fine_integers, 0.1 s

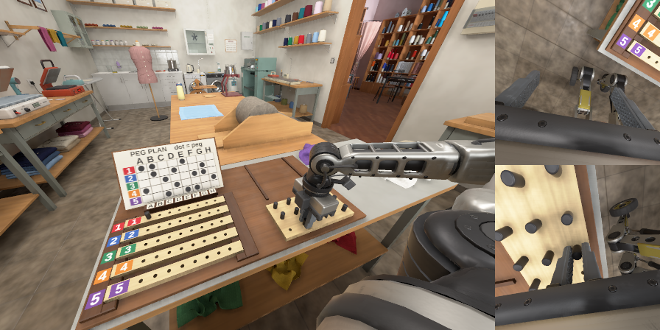R 265 -372 44, 0 0 -100, -97 26 0, 15. L 333 228 183, 0 0 -100, 0 -100 0, 110. Base. Head -36 33. Camera 112 -52 440, 68 -49 -55, -59 -81 0
26514,-37249,4385,-19102,24921,40,1472,33303,22830,18288,31414,9,7,11000,0,0,0,-6283,5771

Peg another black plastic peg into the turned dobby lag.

26514,-37249,4385,-19102,24921,40,17,33301,22830,18287,31415,9,5,11000,0,1,-1,-6277,5773
